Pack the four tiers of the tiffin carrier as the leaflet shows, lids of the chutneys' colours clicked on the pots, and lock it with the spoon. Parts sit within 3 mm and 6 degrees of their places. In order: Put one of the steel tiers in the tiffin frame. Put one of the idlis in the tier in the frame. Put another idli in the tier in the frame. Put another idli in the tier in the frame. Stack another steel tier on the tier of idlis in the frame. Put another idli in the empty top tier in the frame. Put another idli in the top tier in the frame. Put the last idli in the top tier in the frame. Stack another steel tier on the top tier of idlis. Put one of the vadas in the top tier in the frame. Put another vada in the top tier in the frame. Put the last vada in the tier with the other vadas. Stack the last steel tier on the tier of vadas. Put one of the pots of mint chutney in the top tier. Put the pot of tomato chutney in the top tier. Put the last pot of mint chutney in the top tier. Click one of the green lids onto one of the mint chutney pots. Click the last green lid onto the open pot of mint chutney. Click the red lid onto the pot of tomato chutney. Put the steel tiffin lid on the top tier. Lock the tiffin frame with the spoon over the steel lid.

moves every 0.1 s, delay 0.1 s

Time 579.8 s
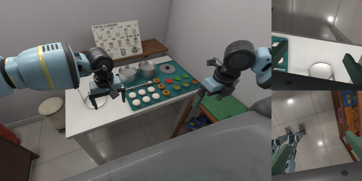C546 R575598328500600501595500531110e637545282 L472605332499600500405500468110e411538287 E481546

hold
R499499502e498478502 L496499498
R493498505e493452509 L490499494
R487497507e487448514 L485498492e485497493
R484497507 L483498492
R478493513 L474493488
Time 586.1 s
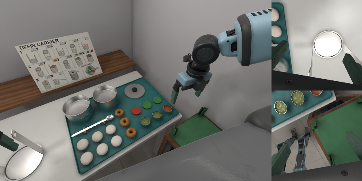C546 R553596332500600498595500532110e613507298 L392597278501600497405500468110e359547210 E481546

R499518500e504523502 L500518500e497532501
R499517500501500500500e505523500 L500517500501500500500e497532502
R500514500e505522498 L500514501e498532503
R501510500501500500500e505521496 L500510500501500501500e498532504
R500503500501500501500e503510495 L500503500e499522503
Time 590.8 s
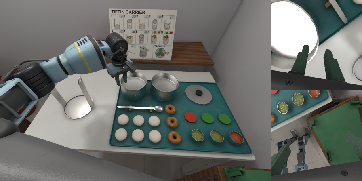C549 R600565271501600501596499472110e629499200 L482615361500600500417500445031e420565316 E516549

L500519500
L500510499
hold
hold
L500500500500500500470
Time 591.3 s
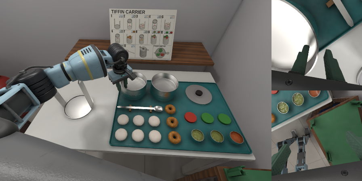C549 R600565271501600501596499472110e629499200 L482623361500600500417500444031e420569315 E516549

hold
hold
hold
hold
hold
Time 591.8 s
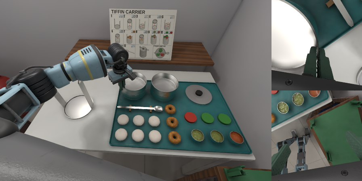C549 R600565271501600501596499472110e629499200 L482623361500600500417500444004e420569315 E516549

L500487500500497500500
L498472499500493500500
L493458497501489500500
L487454492500487500500
L481452489500486499500
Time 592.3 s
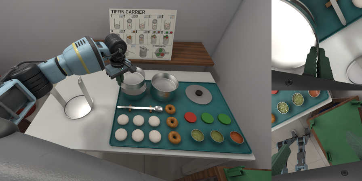C549 R600565271501600501596499472110e629499200 L480611360499600501425500434004e418565316 E516549

L476454487500486499500e474479497
L474455486500486500500e471469496
L474455485500486500500e470460495
L472458483499486500500e469464491
L468462481499486499500e467470486
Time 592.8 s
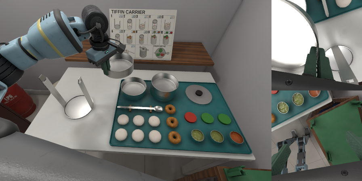C549 R600565271501600501596499472110e629499200 L467587353499600501444500417004e404551315 E516549

L463470479500486499500e463476480
L458480476500486500500e462486476
L455489474499486500500e460495471
L454496473499486500500e460499467
L453499474500486500500e461499463
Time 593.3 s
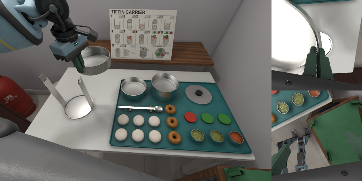C549 R600565271501600501596500472110e629499200 L446575340500600500467500405004e385541304 E516549

L454500474500486500500e463499460
L457500475500487500500
L461500478500489500500
L471500483500492500500
L482499489500494500500
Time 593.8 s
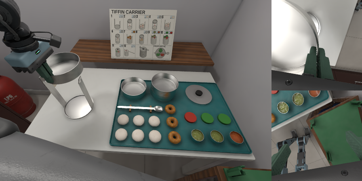C549 R600565271501600501596500472110e629499200 L423575328500600500490500400004e366540283 E516549

L491499496
hold
hold
hold
L500511499
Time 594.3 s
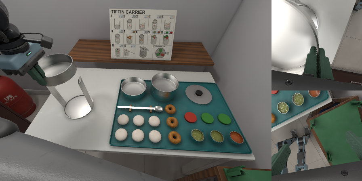C549 R600565271501600501596499472110e629499200 L419575326500600500494500400004e363540278 E516549

L500523499
L500530500
L500533501
L500540500
L500547499
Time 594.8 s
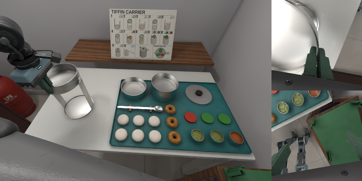C549 R600565271501600501596499472110e629499200 L419589326500600500494500400004e362542276 E516549

L500551500
L500551500
L500548500
L500543500
R500500500 L500531500
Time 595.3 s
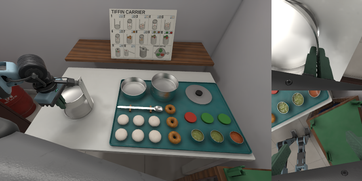C549 R600565271501600501596499472110e629499200 L419616326500600500494500400004e362546276 E516549

L501520500
L500509500
L500502500
hold
hold
L500510500
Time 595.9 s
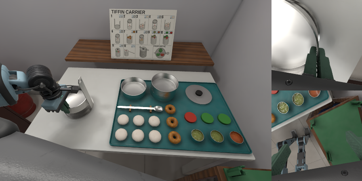C549 R600565271501600501596499472110e629499200 L419624326500600500494500400004e363549278 E516549

L500521500e503502505
L500523500
L500516501
L500512499
L500508500501500500500
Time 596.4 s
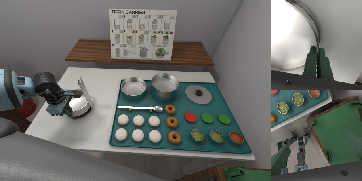C549 R600565271501600501596499472110e629499200 L419633326500600500494500400004e364551280 E516549

L500505500
L500503500500500500520
hold
hold
hold
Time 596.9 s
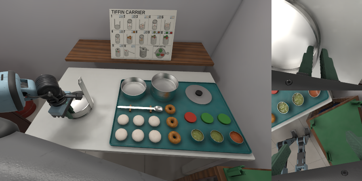C549 R600565271501600501596499472110e629499200 L419635326500600500494500400022e365552280 E516549

hold
hold
L500486500
L500472500
L500458500
L500451500
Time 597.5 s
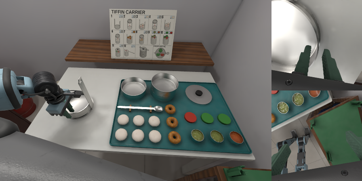C549 R600565271501600501596499472110e629499200 L420629326500600500494500400024e364550279 E516549

L500447500
L500447500
L501447500
L506449500499500500540
L519457499499497501540
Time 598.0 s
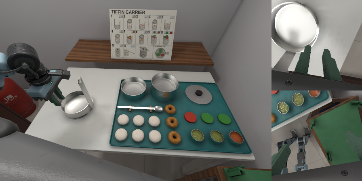C549 R600565271501600501596499472110e629499200 L420601326500600501494501400024e361544275 E516549

L533469498499493502539
L545486498499490503500e525500540
L550502498499488504500
L550513498499487504500
L548521497498487504500
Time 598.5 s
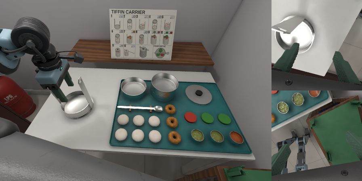C549 R600565271501600501596499472110e629499200 L438588325496600499508500400068e372544291 E516549

L546527497498487504500
L543530497499487504500
L542531498500487503500
L542531497499487503500e542515523
L542531497499488504500
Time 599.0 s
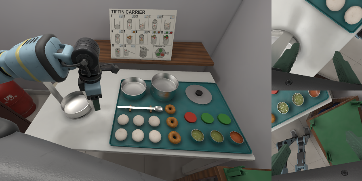C549 R600565271501600501596499472110e629499200 L462602323489599495532499405068e393552309 E516549

L541531498499488504500
L536533498499488503500
L529533498500489503500
L517527498500492502500
L507519499500495501500
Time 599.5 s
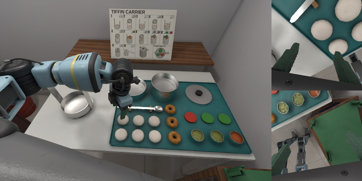C549 R600565271501600501596499472110e629499200 L482620322483598490552500415068e415561316 E516549

L501510500
hold
hold
hold
L500509500
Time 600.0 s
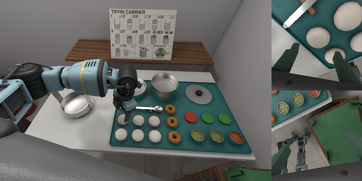C549 R600565271501600501596499472110e629499200 L484625321483598489556501417068e418564316 E516549

L500519500
L500526499
L500526500
L500521500
L500514500
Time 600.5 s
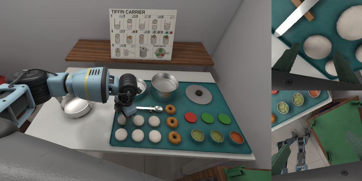C549 R600565271501600501596499472110e629499200 L484636321483598489556501417068e418569315 E516549

L500507499500500500500
hold
L500500500
L500500500500500500484
hold
hold
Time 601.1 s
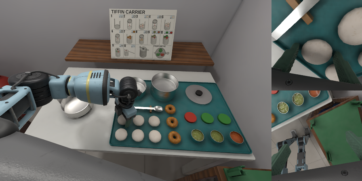C549 R600565271501600501596499472110e629499200 L484638321483598489556501417064e419571314 E516549

hold
hold
L500500500500500500497
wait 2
L500487501500501499500
L499473501501502498500
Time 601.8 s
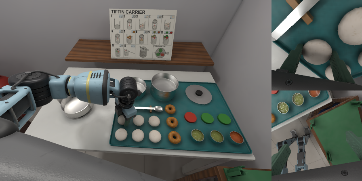C549 R600565271501600501596499472110e629499200 L484638321483598489556500417054e419571314 E516549

L494460502502502497500
L488454503501503497500e480474502
L482452505501503497500
L478453506501503497500
L475455507502503497500
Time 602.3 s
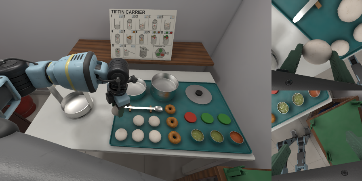C549 R600565271501600501596499472110e629499200 L478616323488599492551500414054e410560315 E516549

L476454507502503497500
L476454507501503497500
L475454507501503497500
L472458508502503497500
L467462509502503497500
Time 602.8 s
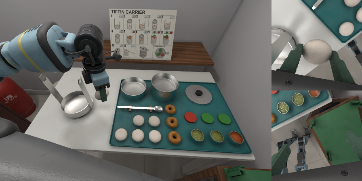C549 R600565271501600501596500472110e629499200 L466593326493600496547499412054e396548311 E516549

L461471510501504497500
L456480512501504497500e465489473
L452490513502503497500
L450496513502503497500
L450500513502503497500
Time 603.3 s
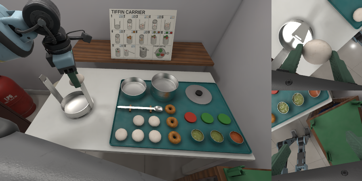C549 R600565271501600501596500472110e629499200 L442579333500600500540500409054e378542298 E516549

L450500513502503497500
L453500512502503497500
L458500511501502498500
L469500509501502499500
L481500506501501499500
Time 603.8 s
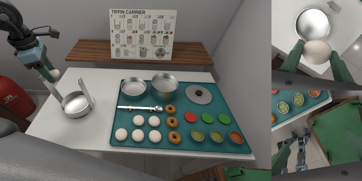C549 R600565271501600501596500472110e629499200 L417579339506600502536500407054e365542283 E516549

L491500502
L497500500
L500500500
hold
L500502500500500501500
L499514500498500505500
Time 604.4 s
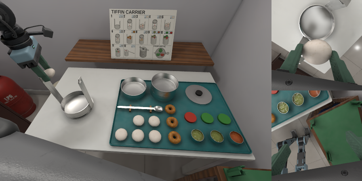C549 R600565271501600501596499472110e629499200 L414579340506600503535500406054e364542280 E516549

L497528499496500510500
L496538499494500515500
L496543499494500516500
L497547499495500512500e510509514
L498550499497500507500
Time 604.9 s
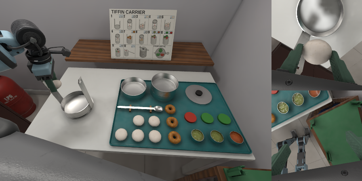C549 R600565271501600501596499472110e629499200 L412597340485599494535500406054e368546286 E516549

L499552499
L500555499500500501500
L500554500
L500550500
L500539500
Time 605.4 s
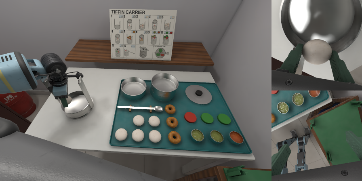C549 R600565271501600501596499472110e629499200 L412623340480598492535500406054e371553289 E516549

L500526500
L501517500
L500511500
L500505500
L500502500500500500509
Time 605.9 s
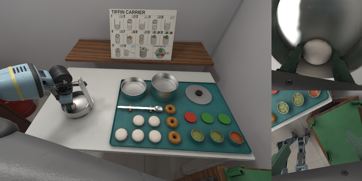C549 R600565271501600501596499472110e629499200 L412638340480598493535500406054e373558291 E516549

hold
hold
hold
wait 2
L500487500
L500472500
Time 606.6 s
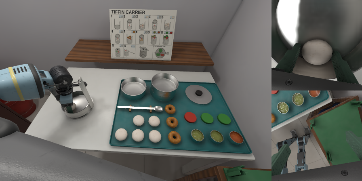C549 R600565271501600501596499472110e629499200 L412637340480598492535500406063e373558291 E516549

L500459500
L500452500e493481496
L500448500
L500447500
L500447500
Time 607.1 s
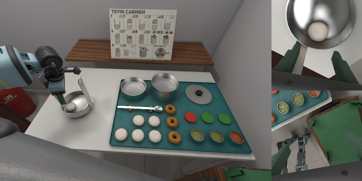C549 R600565271501600501596499472110e629499200 L412613340480598493535500406063e370550289 E516549

L502449499500500500506
L512457494500499499500
L525469487501497498500
L536490482502496497500
L543509479502495495500
